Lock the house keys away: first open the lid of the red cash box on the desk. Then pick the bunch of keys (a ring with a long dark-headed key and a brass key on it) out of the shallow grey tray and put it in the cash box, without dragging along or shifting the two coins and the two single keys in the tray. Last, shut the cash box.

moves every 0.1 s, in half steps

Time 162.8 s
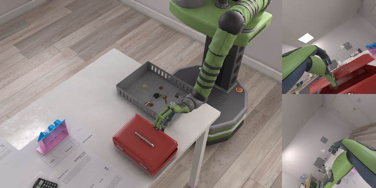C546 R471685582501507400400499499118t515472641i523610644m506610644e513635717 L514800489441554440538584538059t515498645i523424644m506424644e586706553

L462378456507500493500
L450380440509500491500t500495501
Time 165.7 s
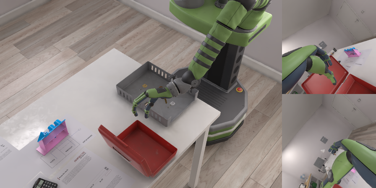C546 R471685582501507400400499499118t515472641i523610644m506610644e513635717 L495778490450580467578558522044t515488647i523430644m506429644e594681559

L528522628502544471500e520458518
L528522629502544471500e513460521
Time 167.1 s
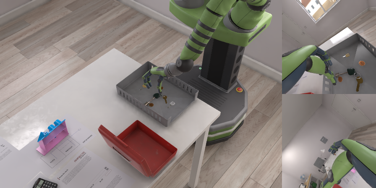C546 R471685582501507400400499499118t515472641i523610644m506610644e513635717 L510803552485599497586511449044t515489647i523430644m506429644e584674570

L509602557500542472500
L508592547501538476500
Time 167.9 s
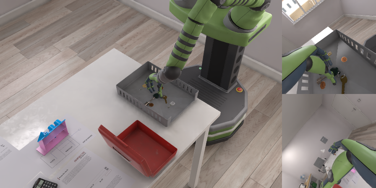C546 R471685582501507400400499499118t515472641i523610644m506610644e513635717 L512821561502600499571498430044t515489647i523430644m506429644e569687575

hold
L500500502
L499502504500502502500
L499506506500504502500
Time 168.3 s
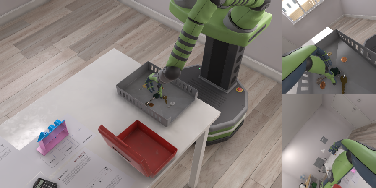C546 R471685582501507400400499499118t515472641i523610644m506610644e513635717 L512821562502600499571498429044t515489647i523430644m506429644e568687575

L499508508500506500500
L499508508500508500500
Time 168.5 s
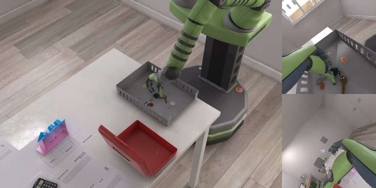C546 R471685582501507400400499499118t515472641i523610644m506610644e513635717 L512822562501600499570498429044t515489647i523430644m506429644e568688575

L497508508
L499508508500506500500
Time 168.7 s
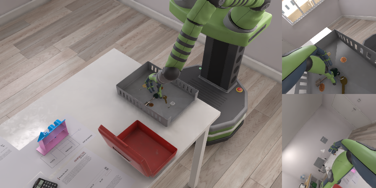C546 R471685582501507400400499499118t515472641i523610644m506610644e513635717 L512823563501600499568498427044t515489647i523430644m506429644e568688576

L499508506
L500506504
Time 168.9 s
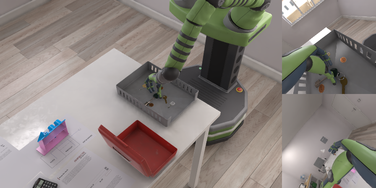C546 R471685582501507400400499499118t515472641i523610644m506610644e513635717 L511823563501600499568498426044t515489647i523430644m506429644e567689576

L500506502
L502506500
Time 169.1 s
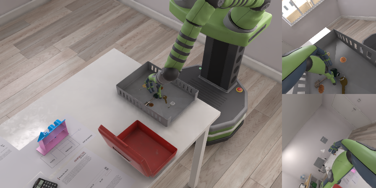C546 R471685582501507400400499499118t515472641i523610644m506610644e513635717 L511824563501600499567498426044t515489647i523430644m506429644e567690576

L502508500
hold
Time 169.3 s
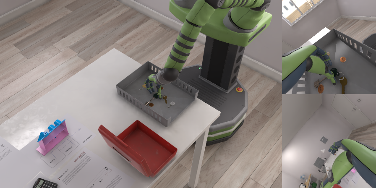C546 R471685582501507400400499499118t515472641i523610644m506610644e513635717 L511824563501600499567498426044t515489647i523430644m506429644e567690575

L502506502
L502506502
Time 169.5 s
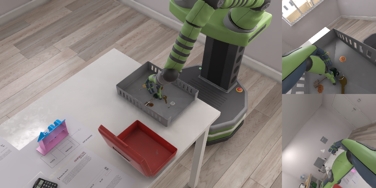C546 R471685582501507400400499499118t515472641i523610644m506610644e513635717 L511825563501600499567498426044t515489647i523430644m506429644e567691575

L502508502
hold
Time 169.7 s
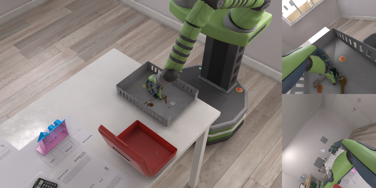C546 R471685582501507400400499499118t515472641i523610644m506610644e513635717 L511825563501600499567498426044t515489647i523430644m506429644e566691575

L502498500
L502498500i500499500
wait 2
Lt500500499
hold
Li500501500m500501500
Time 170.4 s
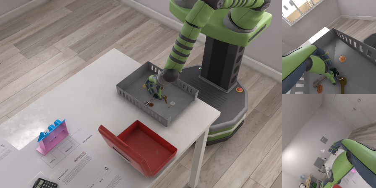C546 R471685582501507400400499499118t515472641i523610644m506610644e513635717 L511826563502600499567498426044t515488646i523429644m506429644e566691575

Lt500495500i500505500m500505500
Lt500495500
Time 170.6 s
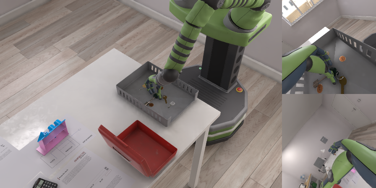C546 R471685582501507400400499499118t515472641i523610644m506610644e513635717 L511826563502600499567498426043t515487646i523430644m506430644e566691575

Lt500495500i500505500m500505500
Lt500495500i500505500m500505500
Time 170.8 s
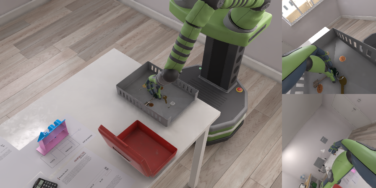C546 R471685582501507400400499499118t515472641i523610644m506610644e513635717 L511826563502600499567498426034t515483647i523434644m506434644e566691575

Lt500495500i500505500m500505500
Lt500495500i500505500m500505500
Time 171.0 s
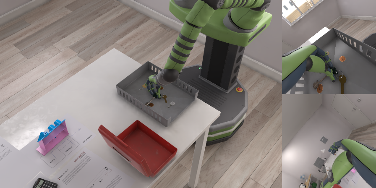C546 R471685582501507400400499499118t515472641i523610644m506610644e513635717 L511826563502600499567498426028t515481647i523437644m506437644e566691575

Lt499500500i500502500m500505500
Lt500497500i500502499m500501499
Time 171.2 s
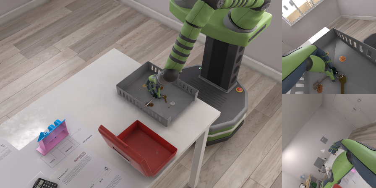C546 R471685582501507400400499499118t515472641i523610644m506610644e513635717 L511825563501600499567498426026t515480647i523439644m506439644e566691575

Lt500493501i499503499m500501499
hold
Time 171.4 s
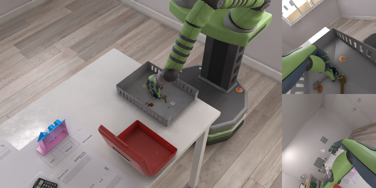C546 R471685582501507400400499499118t515472641i523610644m506610644e513635717 L511825563501600499567498426026t515480647i523440644m506439643e566691575

L502500500502500504500t500492500
L502500500505500505500t500493500i500503499m500502499
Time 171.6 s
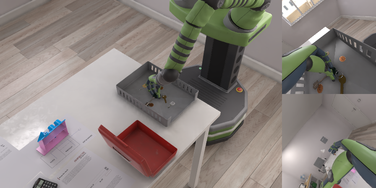C546 R471685582501507400400499499118t515472641i523610644m506610644e513635717 L511825563501600499567498426025t515479647i523440644m506439643e567691575

L504498498507500509500
L504498498509500511500
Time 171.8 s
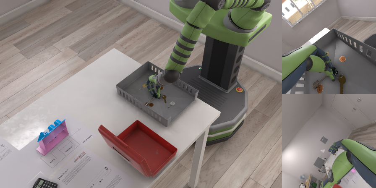C546 R471685582501507400400499499118t515472641i523610644m506610644e513635717 L511825563499600500567501426024t515479647i523440644m506439643e568691574

L506496497512500513500
L506496497514500514500
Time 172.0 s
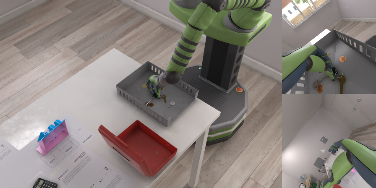C546 R471685582501507400400499499118t515472641i523610644m506610644e513635717 L511825563497600503567505426024t515478647i523440643m506438644e569692572

L507494495518500518500t501493500i499503499m500503499
L507494493523500521500t501492501i499504499m500504499
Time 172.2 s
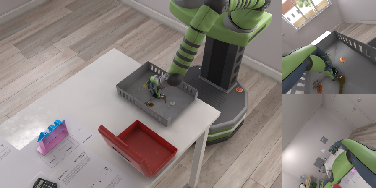C546 R471685582501507400400499499118t515472641i523610644m506610644e513635717 L511825563493599507567510426024t515478647i523440643m506438644e571693569

L509494491525500525500t501491500
L509494493528500527500
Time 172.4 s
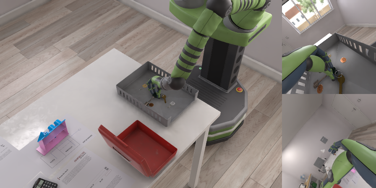C546 R471685582501507400400499499118t515472641i523610644m506610644e513635717 L512824563487598514566519427024t515478647i523440644m506438645e574695565

L511496493528500527500t501490500i499506498m500506497
L511496493528500527500
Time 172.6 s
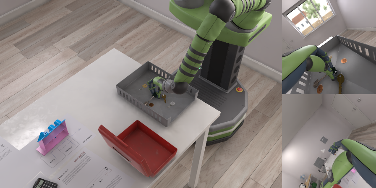C546 R471685582501507400400499499118t515472641i523610644m506610644e513635717 L512824562481596521564528429024t514477646i523440644m506437645e577698561

L511496491528500527500
L511498493530500529500
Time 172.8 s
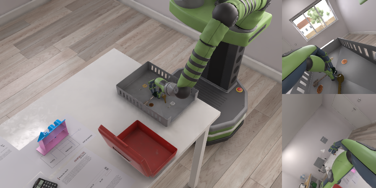C546 R471685582501507400400499499118t515472641i523610644m506610644e513635717 L512823562475593527562537431024t514477646i523440644m506437645e580702558

L509498493523500523500
L506498497t502493501i499505498
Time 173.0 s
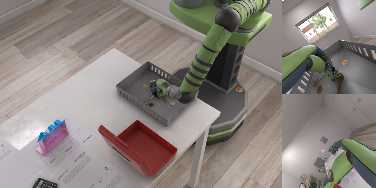C546 R471685582501507400400499499118t515472641i523610644m506610644e513635717 L513823562469589534560546434024t514477646i523439644m506437645e583706555

L504492500t502496501i500503499m500505497
L500486504
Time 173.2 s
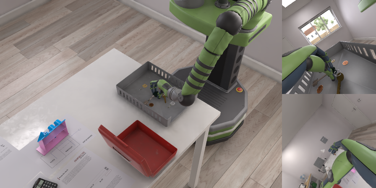C546 R471685582501507400400499499118t515472641i523610644m506610644e513635717 L513823561467587536558549435025t515478647i523439644m506437645e584708553

L502472502504500503500
L502456502507500505500
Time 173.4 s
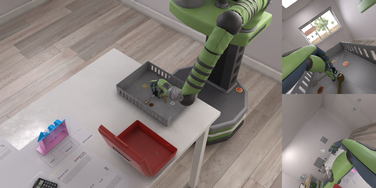C546 R471685582501507400400499499118t515472641i523610644m506610644e513635717 L513821562466587536558550436025t516479647i523440644m506438644e584707553

L504438500511500509500
L506424497514500514500t500493500
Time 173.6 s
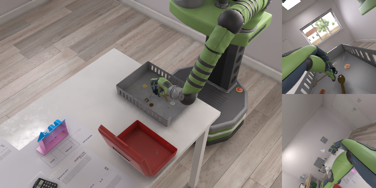C546 R471685582501507400400499499118t515472641i523610644m506610644e513635717 L513817562465585538557552437025t516479647i523440644m506438644e586705553

L507424495516500516500t500492500i499503499
L507432495516500516500t500491500
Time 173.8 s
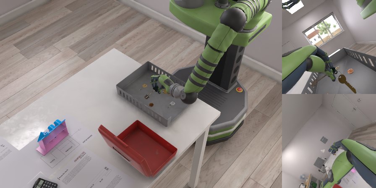C546 R471685582501507400400499499118t515472641i523610644m506610644e513635717 L513811561461582542555557439025t516479647i523440644m506438644e588703553

L506450497514500512500t501490500i499504499m500505498
Lt501489500
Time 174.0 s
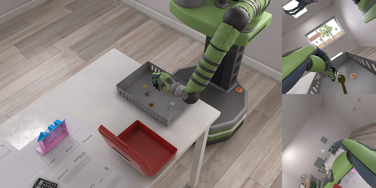C546 R471685582501507400400499499118t515472641i523610644m506610644e513635717 L513807561458579545553561441024t515478647i523440644m506438644e590702552

L502486500t501488500i499505498m500506497
hold
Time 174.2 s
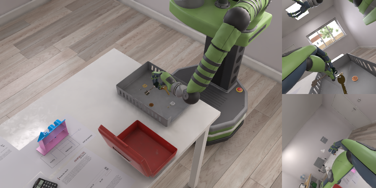C546 R471685582501507400400499499118t515472641i523610644m506610644e513635717 L513805561457578546552563443024t516478647i523440644m506438644e591702551

hold
hold
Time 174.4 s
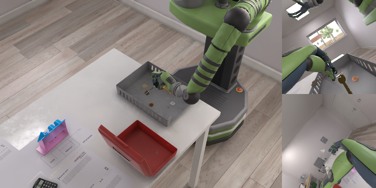C546 R471685582501507400400499499118t515472641i523610644m506610644e513635717 L513805561457577547552563443024t516478647i523440643m506438644e591702551

hold
hold
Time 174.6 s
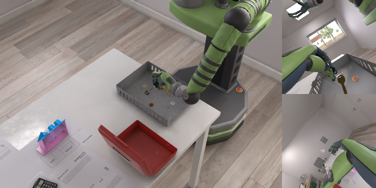C546 R471685582501507400400499499118t515472641i523610644m506610644e513635717 L513805561457577547552563443024t516478647i523440643m506438644e591702551

hold
hold
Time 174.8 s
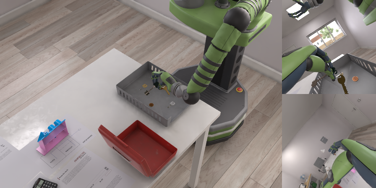C546 R471685582501507400400499499118t515472641i523610644m506610644e513635717 L513805561457577547552563443024t516478647i523440643m506438644e591702551

hold
hold
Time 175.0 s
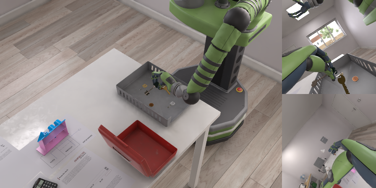C546 R471685582501507400400499499118t515472641i523610644m506610644e513635717 L513805561457577547552563443024t516478647i523440643m506438644e591702551

hold
hold
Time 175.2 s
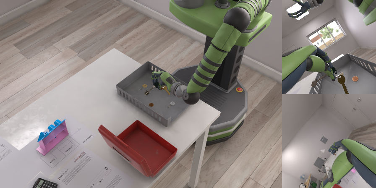C546 R471685582501507400400499499118t515472641i523610644m506610644e513635717 L513805561457577547552563443024t516478647i523440643m506438644e591702551

hold
hold
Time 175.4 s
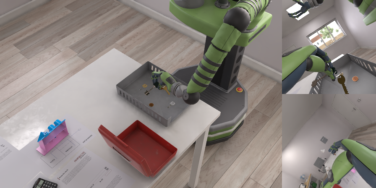C546 R471685582501507400400499499118t515472641i523610644m506610644e513635717 L513805561457577547552563443024t516478647i523440643m506438644e591702551

hold
L500482488500496502500
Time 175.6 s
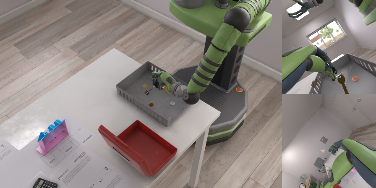C546 R471685582501507400400499499118t515472641i523610644m506610644e513635717 L513805561457577547552563443024t516478647i523440643m506438644e591702551

L499466474503488506500
L494444448507478509500
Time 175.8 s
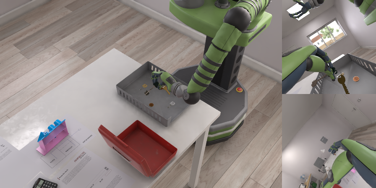C546 R471685582501507400400499499118t515472641i523610644m506610644e513635717 L513803560456577546553564444024t516478647i523440643m506438644e591701551

L491432427509468511500
L489432409509460509500
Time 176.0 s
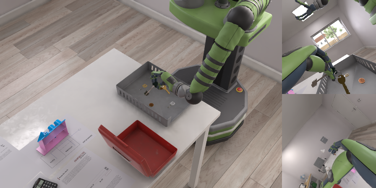C546 R471685582501507400400499499118t515472641i523610644m506610644e513635717 L512799555451575545555566449024t516478647i523440643m506438644e594699550

L487440395507456507500
L484458391504452503500
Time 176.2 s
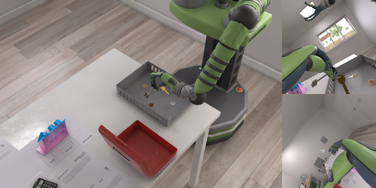C546 R471685582501507400400499499118t515472641i523610644m506610644e513635717 L511795549446573542558568455024t516478647i523440643m506438644e598697549

L482474385502450500500t500488500i500505499
L482486385500450496500
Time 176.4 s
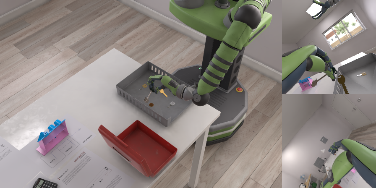C546 R471685582501507400400499499118t515472641i523610644m506610644e513635717 L508791538440572534563569465024t516478647i523440643m506438644e600697549

L482494385500450496500
L480496386499448494500
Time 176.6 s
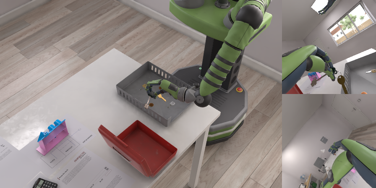C546 R471685582501507400400499499118t515472641i523610644m506610644e513635717 L506791529437573526568568474024t515478647i523440644m506437644e602697548

L480496386499448494500e515508492
L478496388497448494500
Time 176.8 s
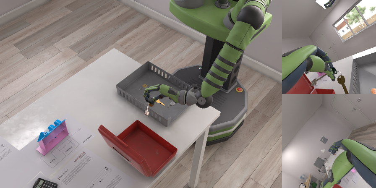C546 R471685582501507400400499499118t515472641i523610644m506610644e513635717 L504791520435574518572567483024t515478647i523440644m506437644e602697548

L480496388497448494500
L478496386497448494500
